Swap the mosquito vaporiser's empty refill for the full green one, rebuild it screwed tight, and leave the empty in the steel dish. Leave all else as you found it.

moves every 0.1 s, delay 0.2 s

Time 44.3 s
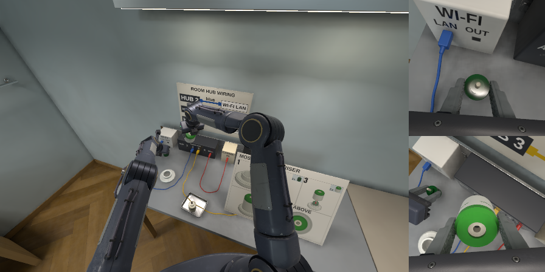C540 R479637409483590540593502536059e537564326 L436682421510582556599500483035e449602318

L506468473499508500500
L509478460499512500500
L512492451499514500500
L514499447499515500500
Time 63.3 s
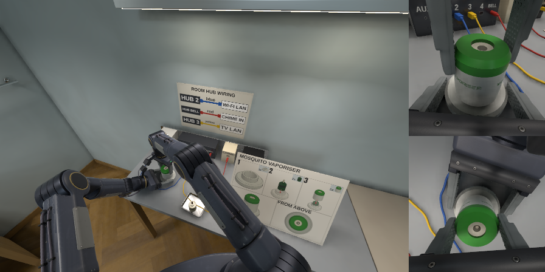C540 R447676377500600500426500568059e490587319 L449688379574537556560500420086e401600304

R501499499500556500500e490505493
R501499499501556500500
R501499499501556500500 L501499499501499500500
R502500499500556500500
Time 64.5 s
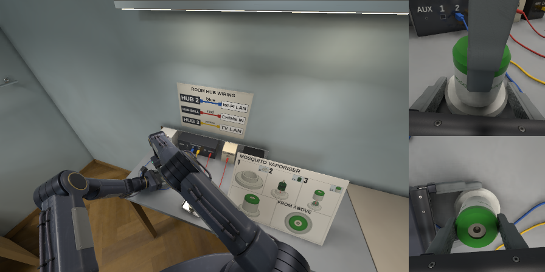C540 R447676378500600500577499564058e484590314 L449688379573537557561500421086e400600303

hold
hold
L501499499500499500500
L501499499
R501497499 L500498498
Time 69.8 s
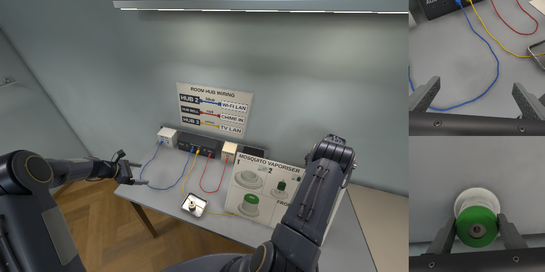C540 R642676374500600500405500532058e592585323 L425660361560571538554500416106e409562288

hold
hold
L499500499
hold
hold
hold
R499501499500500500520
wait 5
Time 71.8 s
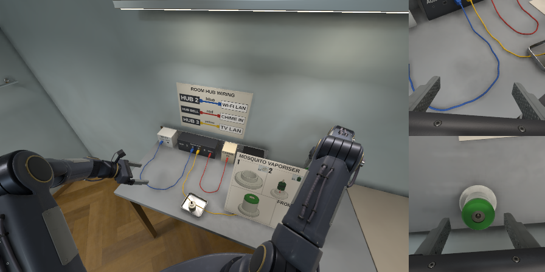C540 R643659371500600500405500533078e590574317 L425660361560571538554500416106e409562288

R505456484
R503468488
R502481493
R500492497
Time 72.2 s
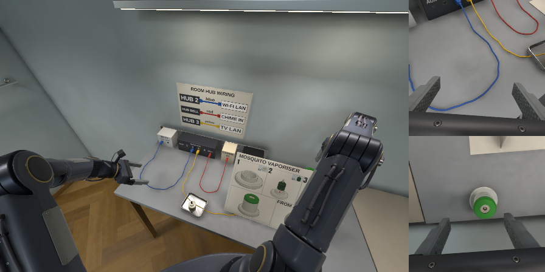C540 R645640365500600500405500533078e589567312 L425660362560570538554500416106e409562288

hold
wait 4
R498499499
hold
hold
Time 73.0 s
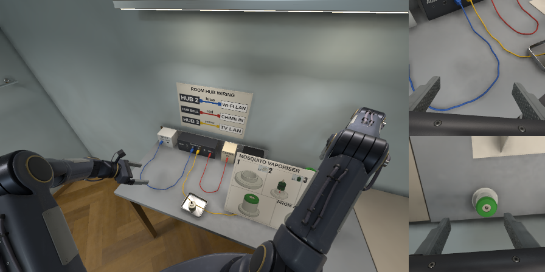C540 R646637364500600500405500532078e588566311 L425660362560571538554500416106e409562288

hold
hold
hold
hold
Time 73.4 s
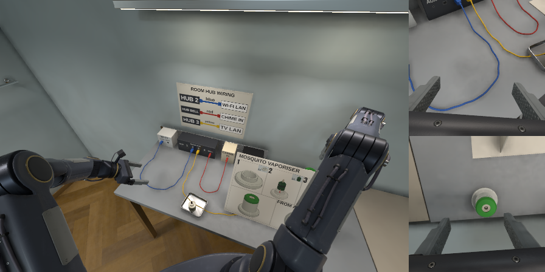C540 R645637364500600500405500532078e588566311 L425660361560571538554500416106e409562288

hold
hold
hold
hold
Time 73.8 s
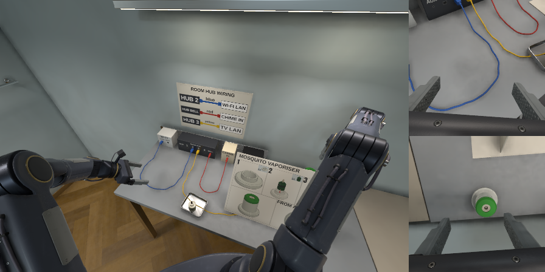C540 R645637364500600500405500532078e588566311 L425660362560571538554500416106e409562288

hold
hold
hold
hold
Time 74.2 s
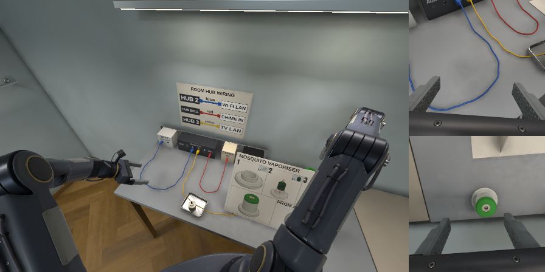C540 R645637364500600500405500532078e588566311 L425660362560571538554500416106e409562288

done
